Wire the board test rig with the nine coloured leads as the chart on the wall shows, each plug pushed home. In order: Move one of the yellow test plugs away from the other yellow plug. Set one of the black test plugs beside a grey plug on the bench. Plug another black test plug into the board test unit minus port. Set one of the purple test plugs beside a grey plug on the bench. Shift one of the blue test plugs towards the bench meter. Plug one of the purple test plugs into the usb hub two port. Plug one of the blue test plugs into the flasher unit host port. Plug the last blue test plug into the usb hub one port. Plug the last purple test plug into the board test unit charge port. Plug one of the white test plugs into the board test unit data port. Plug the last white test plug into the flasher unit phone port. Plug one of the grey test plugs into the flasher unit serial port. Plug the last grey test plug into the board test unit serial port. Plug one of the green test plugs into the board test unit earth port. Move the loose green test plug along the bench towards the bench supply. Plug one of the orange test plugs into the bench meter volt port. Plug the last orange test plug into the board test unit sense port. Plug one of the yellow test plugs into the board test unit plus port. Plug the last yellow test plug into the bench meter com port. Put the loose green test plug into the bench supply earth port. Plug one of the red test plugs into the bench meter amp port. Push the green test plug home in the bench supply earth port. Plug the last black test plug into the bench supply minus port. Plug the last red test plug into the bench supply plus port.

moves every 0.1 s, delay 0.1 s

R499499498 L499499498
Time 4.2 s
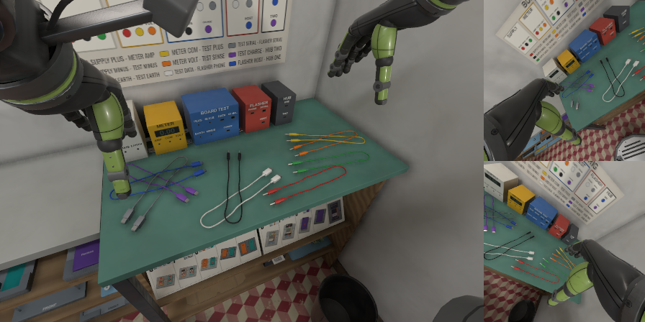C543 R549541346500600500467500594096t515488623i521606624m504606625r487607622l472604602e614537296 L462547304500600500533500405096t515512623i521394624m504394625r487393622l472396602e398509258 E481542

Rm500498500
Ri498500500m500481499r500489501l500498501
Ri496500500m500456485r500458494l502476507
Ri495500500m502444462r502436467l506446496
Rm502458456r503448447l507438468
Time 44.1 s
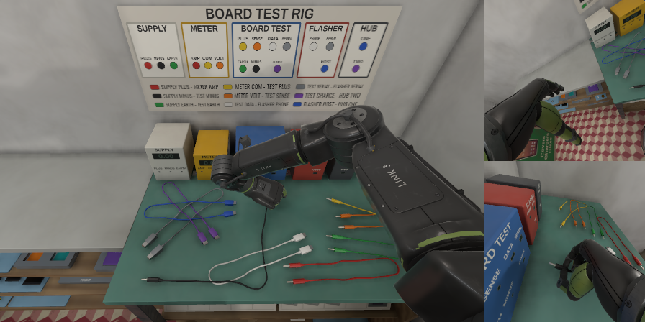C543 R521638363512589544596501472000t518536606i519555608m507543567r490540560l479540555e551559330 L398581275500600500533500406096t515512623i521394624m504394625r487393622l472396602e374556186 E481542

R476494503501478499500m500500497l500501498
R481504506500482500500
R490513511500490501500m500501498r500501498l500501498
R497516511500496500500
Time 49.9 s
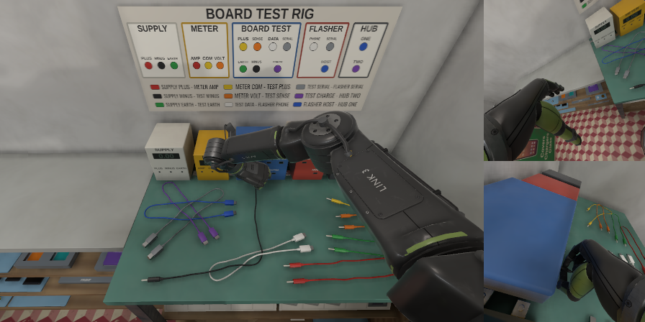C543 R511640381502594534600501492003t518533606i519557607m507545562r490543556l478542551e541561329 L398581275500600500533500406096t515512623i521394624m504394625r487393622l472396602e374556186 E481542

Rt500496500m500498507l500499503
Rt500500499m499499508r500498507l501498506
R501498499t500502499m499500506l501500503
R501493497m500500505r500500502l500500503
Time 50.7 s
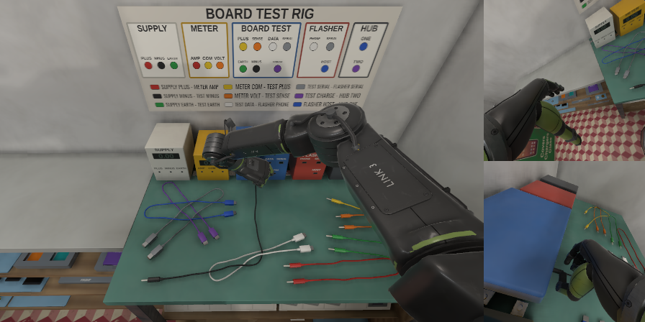C543 R511634378502594535600501492008t518531606i518563607m506543573r490541564l478540558e543558330 L398581275500600500533500406096t515512623i521394624m504394625r487393622l472396602e374556186 E481542

R503467476499500500500
R512467469498498500500
R522471464496496500500l501499501
R531475461495495500500
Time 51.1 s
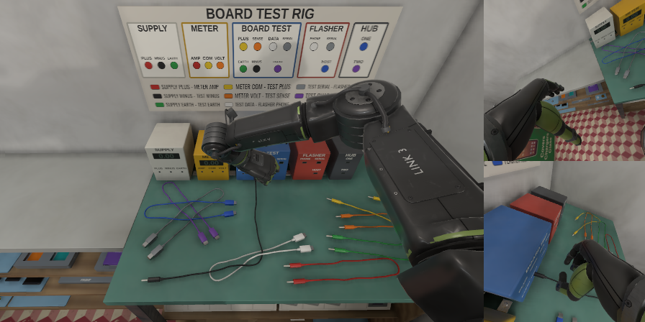C543 R514620367501594533600501494007t518531606i518563607m506543574r490540566l478540559e552548330 L398581275500600500533500406096t515512623i521394624m504394625r487393622l472396602e374556186 E481542

R536479459494494500500e544479491
R537481459493493500500
R538481459493493499500
R538481459493493499500e541478481
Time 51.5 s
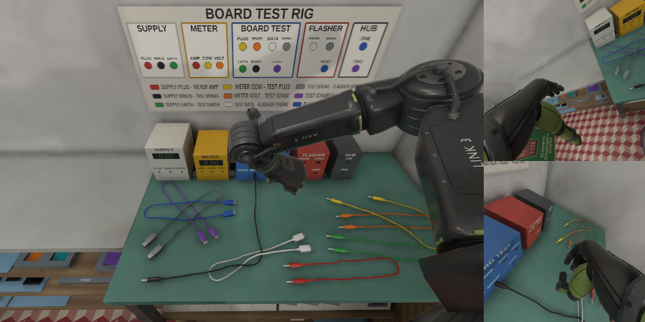C543 R529611349498597525600501504007t518531606i518563607m506543574r490540566l479539560e571539326 L398581275500600500533500406096t515512623i521394624m504394625r487393622l472396602e374556186 E481542

R537481459493493499500e539479478
R537481459493493499500e540490476
R536482460493493498500e542498475
R529486469495494498500e534499478
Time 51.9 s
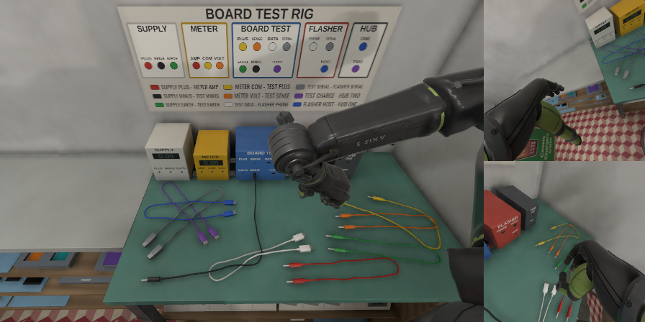C543 R545603332497599515599501515007t518531606i518563607m506543574r490540566l479539560e590532317 L398581275500600500533500406096t515512623i521394624m504394625r487393622l472396602e374556186 E481542

R520491479496496499500
R511495488
hold
hold
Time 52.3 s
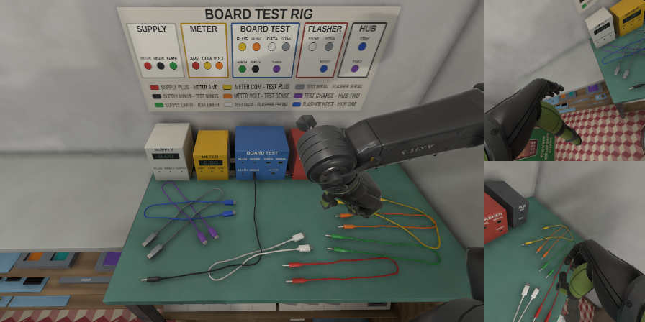C543 R552600324497599511598500520007t518531606i518563607m506543574r490540566l479539560e600533310 L398581275500600500533500406096t515512623i521394624m504394625r487393622l472396602e373556187 E481542

hold
hold
hold
B500501504
B502506514
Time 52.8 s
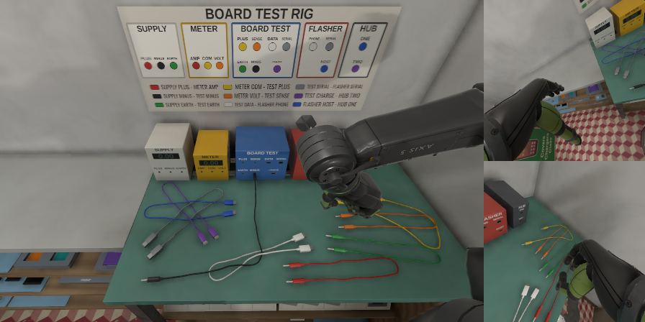C543 R552600324498599511598500520007t518531606i518563607m506543574r490540566l479539560e600533309 L398581275500600500533500406096t515512623i521394624m504394625r487393622l472396602e373556187 E481542

B504513529
B505519543
B506523555
B507527564
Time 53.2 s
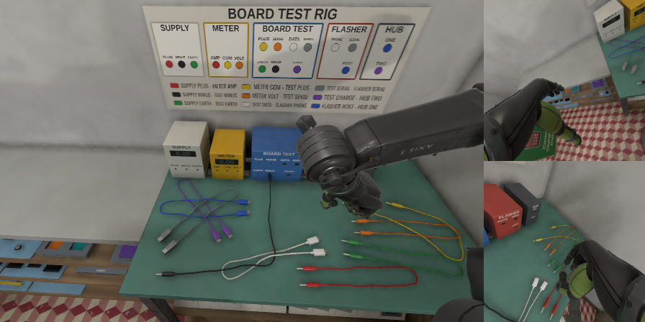C543 R552600323497599511598501520007t518531606i518564607m506543574r490540566l479539560e599532309 L397581275500600500533500406096t515512623i521394624m504394625r487393622l472396602e372556186 E481542

B507529569
B507530570
B507529568
B507527562
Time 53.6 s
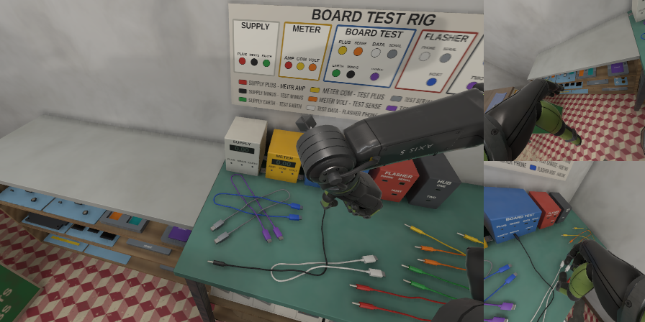C543 R552600323498599511598500520007t518531606i518564607m506543574r490540566l479539560e600533309 L398581275500600500533500406096t515512623i521394624m504394625r487393622l472396602e374556186 E481542

B506523553
B505517542
B503511528
B501505513
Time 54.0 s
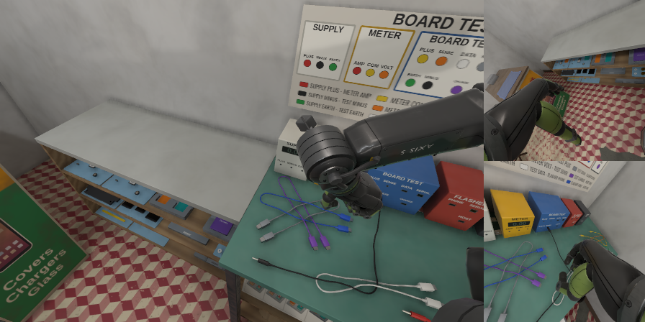C543 R553599324498599511598500520007t518531606i518563607m506543574r490540566l479539560e602533309 L398582275501600500533500406096t515512623i521394624m504394625r487393622l472396602e375556187 E481542

hold
hold
hold
hold
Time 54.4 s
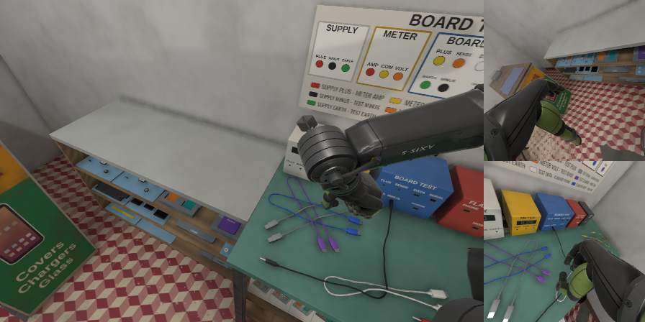C543 R553600324498599511598500520007t518531606i518564607m506543574r490540566l479539560e600533309 L398581275500600500533500406096t515512623i521394624m504394625r487393622l472396602e373555187 E481542

hold
hold
hold
hold
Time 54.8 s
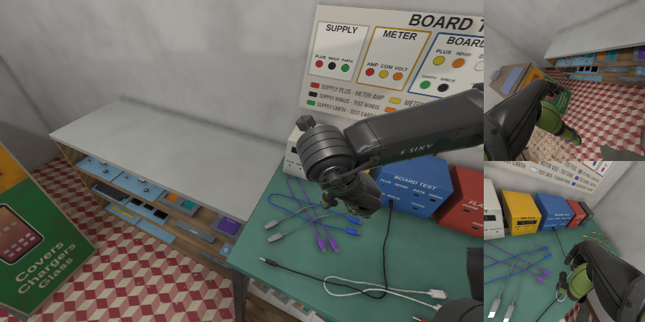C543 R552600324498599511598500520007t518531606i518564607m506543574r490540566l479539560e600533310 L398581275500600500533500406096t515512623i521394624m504394625r487393622l472396602e374556187 E481542

E495501
E475504
E444509
E411514
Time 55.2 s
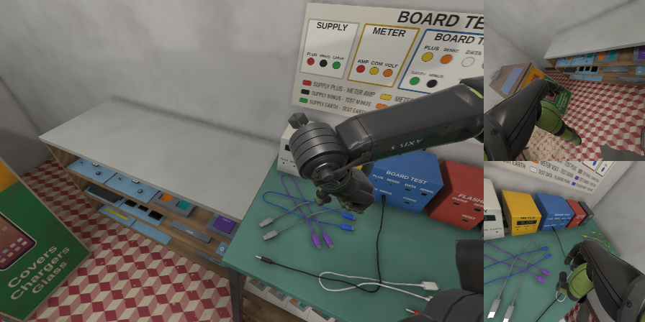C543 R547599327497599511597500526007t518531606i518564607m506543574r490540566l479539560e595532315 L395581270500600500538500408096t515512623i521394624m504394625r487393622l472396602e376555179 E478543

E386517
E375519
E380518
E401515
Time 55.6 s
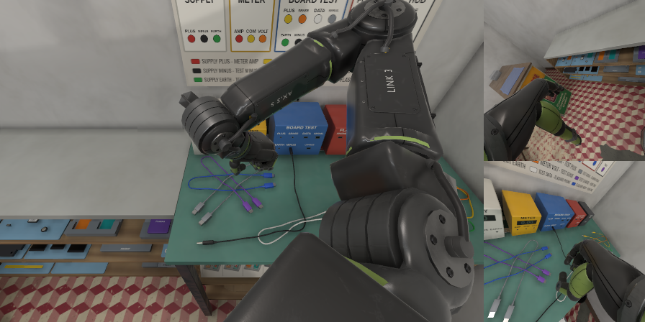C548 R496598338493599508574500568007t518531606i518564607m506543574r490540566l479539560e544531350 L388580217500600500577500436096t515512623i521394624m504394625r487393622l472396602e413554128 E450547

E434510
hold
hold
hold
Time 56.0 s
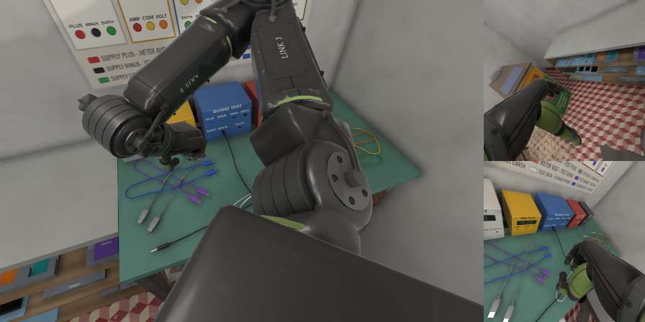C550 R466597332491599506551500586007t518531606i518564607m506543574r490540566l479539560e508530358 L397579186500600500592500461096t515512623i521394624m504394625r487393622l472396602e446553108 E434549

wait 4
Rt500498502i499502504
Rt501490511i498512513
Rt501474517i497528517
Rt500464514i497536511
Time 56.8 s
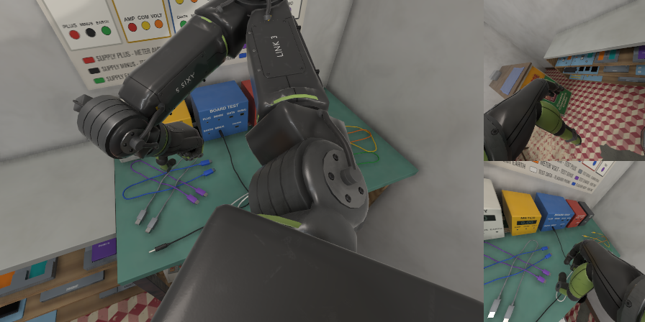C550 R465597332491599506551500586012t518528610i517567613m506543574r490540566l479539560e507530358 L397579185500600500592500461096t515512623i521394624m504394625r487393622l472396602e447553107 E433550

Rt500469507i500526504
Rt498480500i501513499
Rt497492499i501505499
Rt497497499
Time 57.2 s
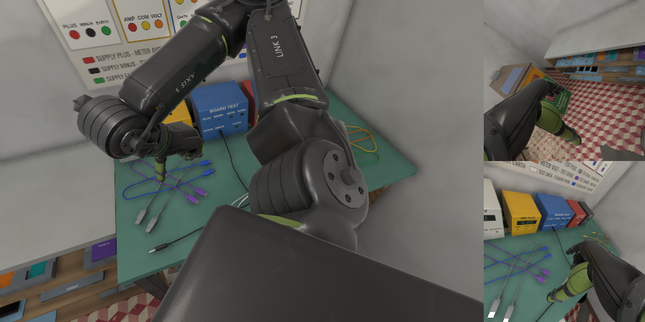C550 R465597332491599506551500586068t518491624i515603624m506543574r490540566l479539560e507530358 L397579185500600500592500461096t515512623i521394624m504394625r487393622l472396602e447553107 E433550

hold
Rt499503501i500498501
R501509500501501502500t500512501i500489501
R502523499502503504500i500489501
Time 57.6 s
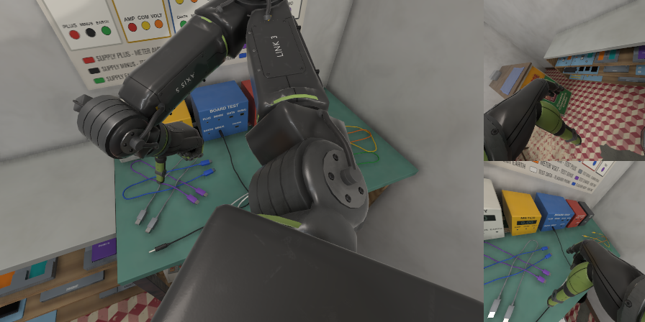C550 R465597332491599506551500586071t515488623i515605624m506543574r490540566l479539560e507530358 L397579185500600500592500461096t515512623i521394624m504394625r487393622l472396602e447553107 E433550

R503538498504505506500t500512500i500487500
R504548498505506507500t500511500i500487500
R504551498505506507500t500513500i500487500e473525498
R504550498505506508500t500514500i500487500e473528496
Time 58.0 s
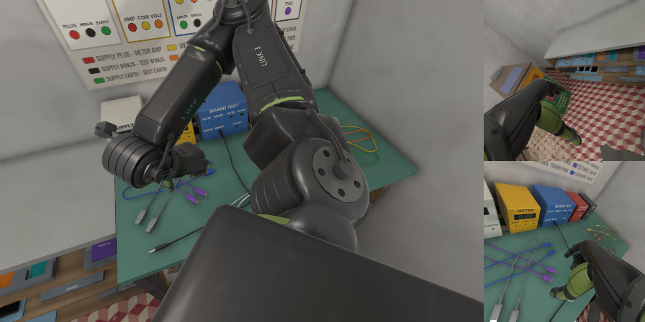C550 R465613332483598512556500583048t515503624i515588625m506543574r490540566l479539560e500537359 L397579185500600500592500461096t515512623i521394624m504394625r487393622l472396602e447553107 E433550

R503539498504504506500t500512500i500488500e479523497
R502524499502502503500t500510500i500488500
R502511500501501502500t500509500i500488500
Rt500509500i500496500
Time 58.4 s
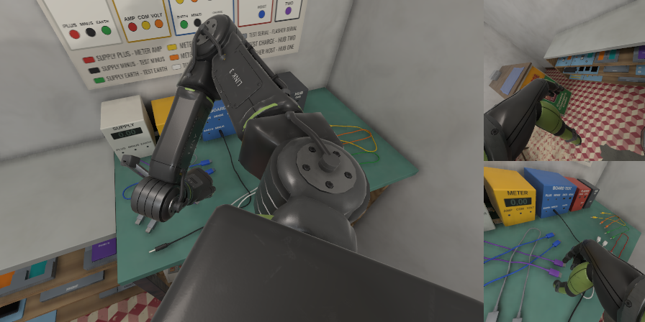C550 R466630331476595519561500579025t515518624i515573625m506543574r490540566l479539560e491547357 L397579185500600500592500461096t515512623i521394624m504394625r487393622l472396602e447553107 E433550

Rt500508500i500495500
Rt500505499i500493499l500500499
Rt500501500i500498500l500501500
Rt500509498i501492498l500500499
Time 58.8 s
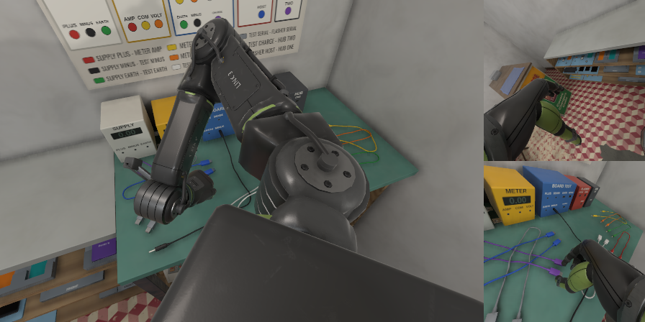C550 R466631331475595519562500579011t515528624i515565625m506543574r490540566l479539560e490548357 L397579185500600500592500461096t515512623i521394624m504394625r487393622l472396602e447553107 E433550

R500505502500499500500t500501500i500499500l500500501
R500513505500497500500i500502500
R500516506500496500500t500496501i499505501e504512502
R499515506500496500500e507515503 Le501500500
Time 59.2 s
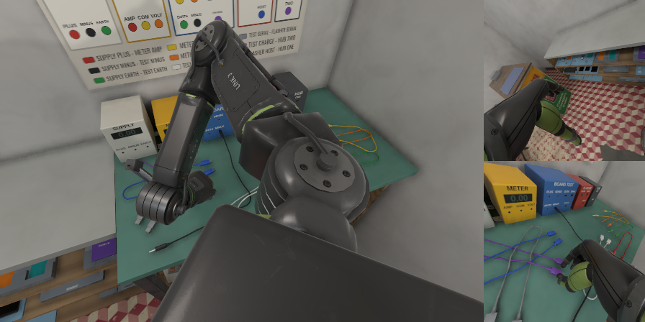C550 R466634332475595519560500580006t515531624i516561625m506543574r490540566l479539560e491549357 L397579185500600500592500461096t515512623i521394624m504394625r487393622l472396602e447553108 E433550

R500513504e505512502
R501510502500499500500
R500507501
R500505500
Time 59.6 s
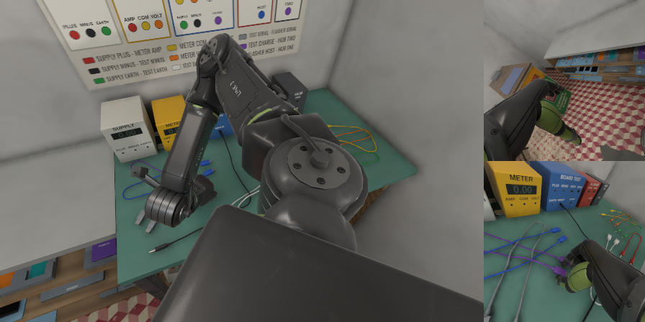C550 R465640334475595518557500582010t515529624i515564625m506543574r490540566l479539560e492555358 L397579185500600500592500461096t515512623i521394624m504394625r487393622l472396602e447553107 E433549

R500505501
hold
hold
Rt500501501i500499501
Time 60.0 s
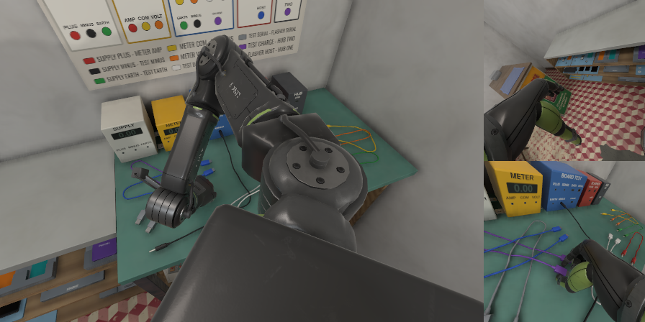C550 R465641334474595517557500582009t515530624i515565625m506543574r490540566l479539560e492555358 L397579185500600500592500461096t515512623i521394624m504394625r487393622l472396602e447553108 E433550

Rt499504500i500496500
hold
Rt500505500i501494500
R501505502t500505500i501494500
Ri501495500
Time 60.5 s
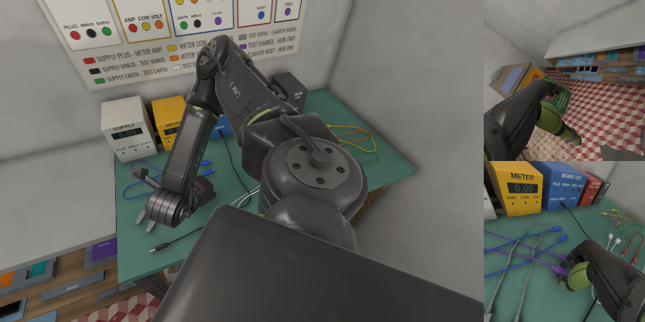C550 R465641334474595517556501583006t515532625i516561626m506543574r490540566l479539560e492555359 L397579185500600500592500461096t515512623i521394624m504394625r487393622l472396602e447553108 E433550

Rt500503499i500496499l500500499
Rt500508497i501493497m500500499r500500499l500500498
Rt500512496i501489496m500500497r500500497l501500497
R501502502t501513496
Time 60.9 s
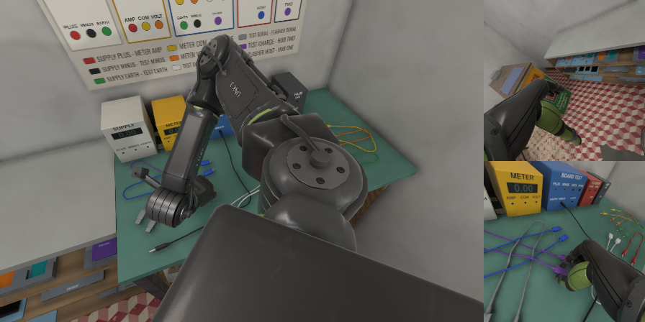C550 R465641334474595517556501583004t515532624i516559625m506544574r490540565l479539559e492555358 L397579185500600500592500461096t515512623i521394624m504394625r487393622l472396602e447553108 E433550

R501498502m500500497r500500497l501501497
R501488502m500500497r500500497
R501475501t500510498i501493498m500500497l500500498
R501473500t501506499i501496499m500500497r500500497l500500498
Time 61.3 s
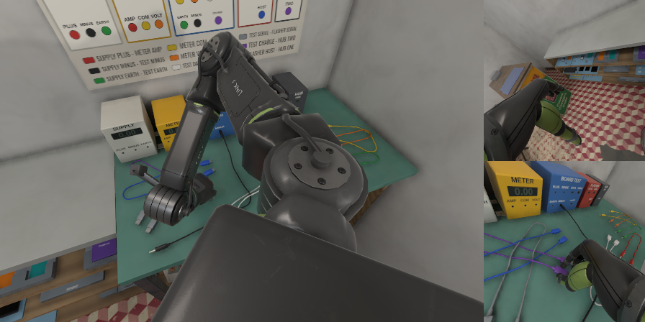C550 R465637334474595517557500582003t515533624i516558625m506544570r491540561l479540556e493554358 L397579185500600500592500461096t515512623i521394624m504394625r487393622l472396602e447553107 E433550

R501478499m500500497r499501498l500500498
R501487499m500500497
Rl500501499
Rt500506498r500501500l500501500
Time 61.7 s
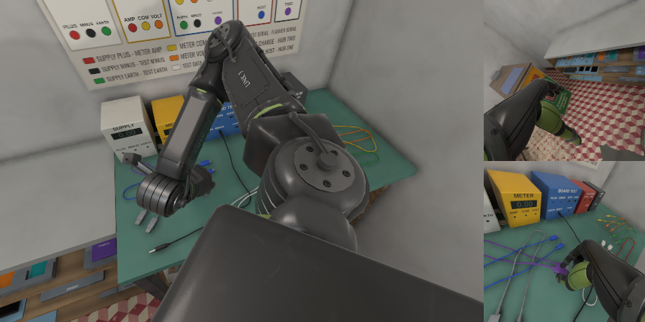C550 R465630334475595518557500582004t515532625i516559626m506544566r490540559l479540554e496549359 L397579185500600500592500461096t515512623i521394624m504394625r487393622l472396602e447553108 E433550

Rm500500501
hold
hold
hold
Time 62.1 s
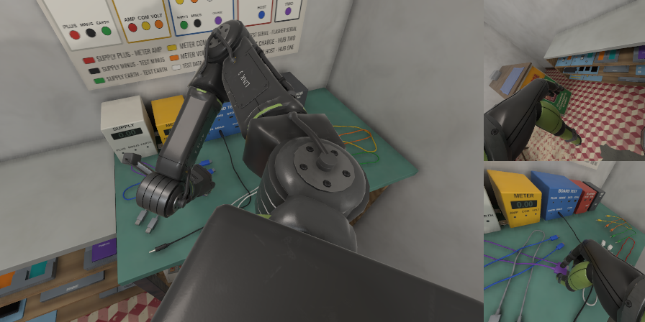C550 R465630334475595518557500582004t515533624i516559626m506544567r490541559l478541554e496549359 L397579185500600500592500461096t515512623i521394624m504394625r487393622l472396602e447553107 E433550

hold
hold
hold
hold
hold
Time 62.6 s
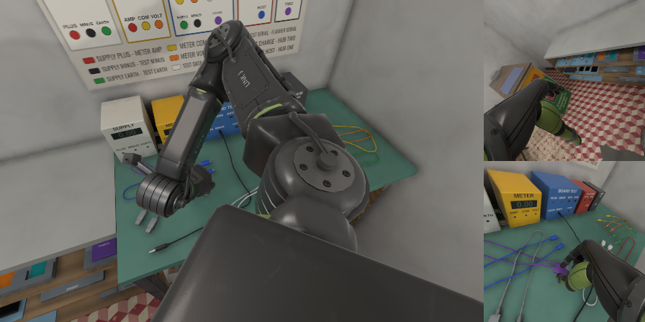C550 R465630334475595518557500582004t515533624i516559626m506544567r490541559l478541554e496549359 L397579185500600500592500461096t515512623i521394624m504394625r487393622l472396602e447553107 E433550

hold
Rt501505499
hold
hold
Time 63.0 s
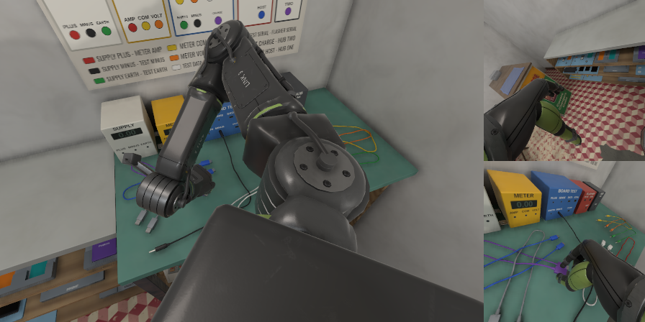C550 R465630334475595518557500582004t515533624i516559626m506544567r490541559l478541554e496549359 L397579185500600500592500461096t515512623i521394624m504394625r487393622l472396602e447553107 E433550

hold
hold
hold
R496499498498506500500
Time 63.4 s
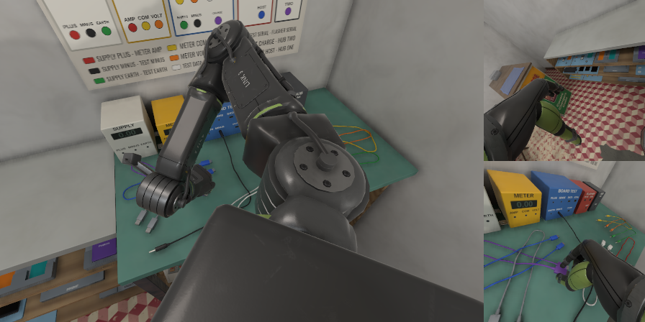C550 R465630334475595518557500582004t515532624i516559626m506544567r490541559l478541554e496549359 L397579185500600500592500461096t515512623i521394624m504394625r487393622l472396602e447553107 E433550

R491499496496513501500
R487499494493519502500
R484499493491522503500t502507498i500494498
R483500493490523505500t502506498i500495498
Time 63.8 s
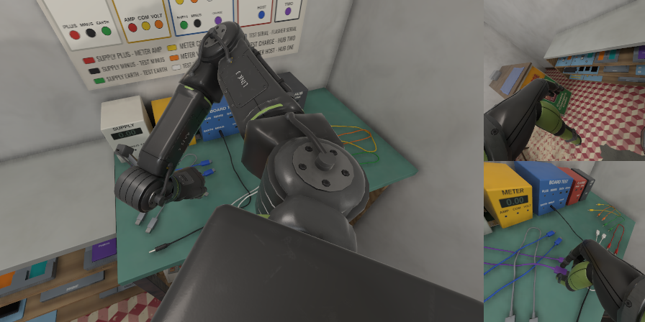C550 R460630332476596516574507567004t515532624i516559626m506544567r490541559l478541554e494549358 L397579185500600500592500461096t515512623i521394624m504394625r487393622l472396602e447553107 E433550

R483499494490523506500t502507498i501494498m500500499r500501499e500500500
R483498496491524507500t501508498i501493498m500500498l500500499e500498500
R483498498492524508500t500509497i501491497r500501498l500501498
R483498498493524507500t500510497i501490497m500501498
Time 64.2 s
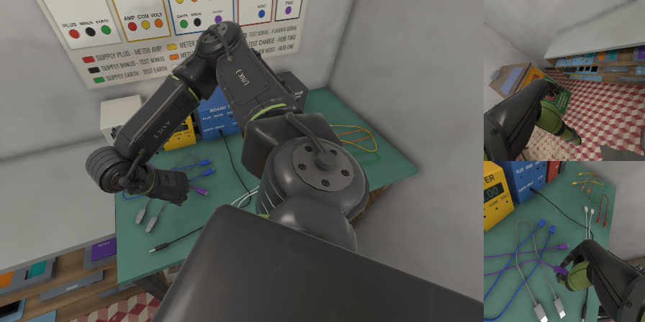C550 R452629329472595512591522534004t516533624i516559625m506544566r490542559l478541553e493549358 L397578185500600500592500461096t515512623i521394624m504394625r487393622l472396602e447553107 E433550

R483498498494524507500t501511497i502489497m500501498r500501498
R481498497496524506500l500500499
R481498497498525504500t501509497i502491497
R481498498500525501500t501508498i501492497m500500499
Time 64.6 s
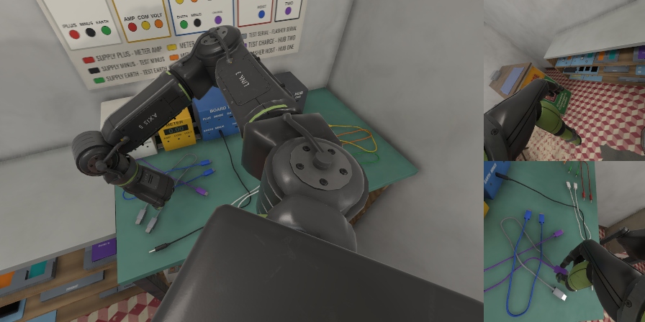C550 R443629328469594516595532497004t516533624i516559626m507545564r490543556l478542551e492550358 L397579185500600500592500461096t515512623i521394624m504394625r487393622l472396602e447553107 E433550

R481498500500525498500t500507498i500493498
R481498504500525495500t500505499i500496499m500500501r499500501l501500501
R482498507500525493500m500499502r500499502l501499502
R483499510499524491500m500499503
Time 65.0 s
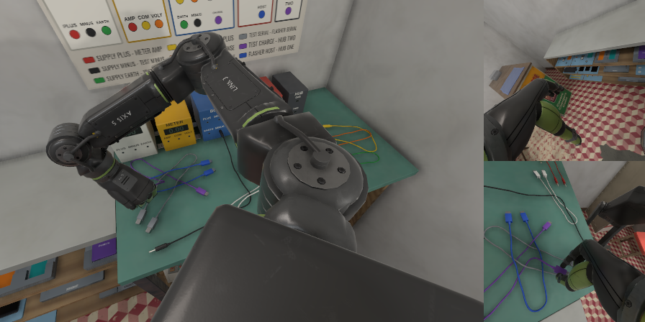C550 R435628329482595526588527460005t516533624i516559626m507545563r490543557l478542552e484552355 L397579185500600500592500461096t515512623i521394624m504394625r487393622l472396602e447553107 E433550

R484500513498523490500r500499502
R484500516497523489500
R484500517496523489500
R485502517496522490500
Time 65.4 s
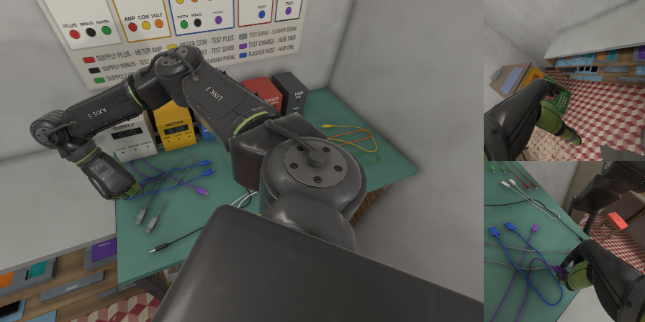C550 R428628335508597524571512430004t516533624i516559626m507544566r490542559l479541553e475556349 L397579185500600500592500461096t515512623i521394624m504394625r487393622l472396602e447553107 E433550

R486504518496521492500m500500501l500500501
R489513514497517495500t500506498i501494498
R494522509498512497500t500507498i501493498
R498523505500506499500t500508498i501492498m500500499r500501499l500500499
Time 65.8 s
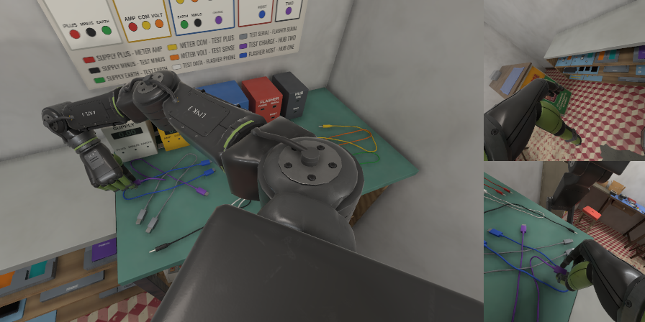C550 R423633341525596514548500412004t516533624i516559626m507544567r490542559l478541554e465563340 L398579185500600500592500461096t515512623i521394624m504394625r487393622l472396602e448553107 E433550

R500519502t500507498i501494498
R501513501t500506498i501495498r500501498
R501506501t500505499r500500499
R501502501r500499500
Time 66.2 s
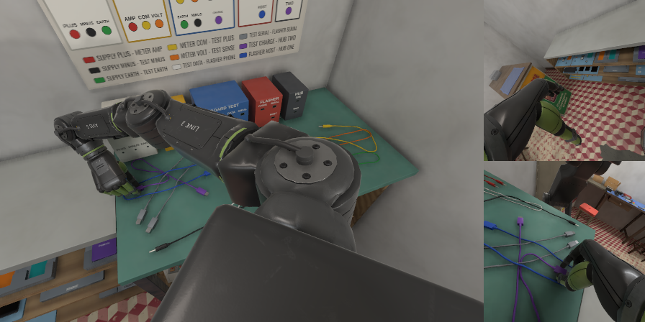C550 R422640341526596513545500411004t516533624i516559625m507544566r490543558l478541553e461570335 L398579185500600500592500461096t515512623i521394624m504394625r487393622l472396602e448553107 E433550

Rm500500501r500499501l501500501
Rt499506498i501493498
Rt499507498i501491498m500500499r500501500l501501500
Rt500506498i501493498r500501499l500501499
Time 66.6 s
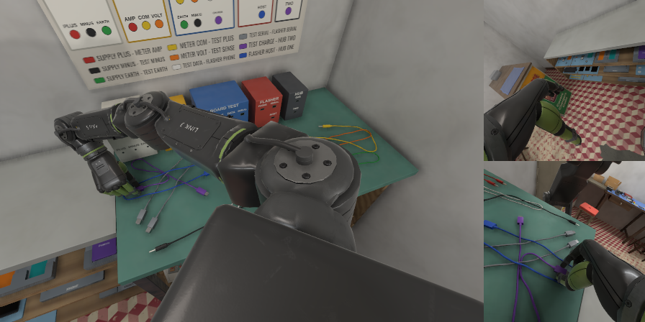C550 R422641342525596513545500411003t516533624i516560625m507544566r490542559l479540553e460570335 L397579185500600500592500461096t515512623i521394624m504394625r487393622l472396602e448553108 E433550

Rt500502499i500497499m500500499r500500499l500500499
R502501500t500499500i500501500m500500501r500499500l500499500
Rt500497500i500503500
Rt500496500i500504500
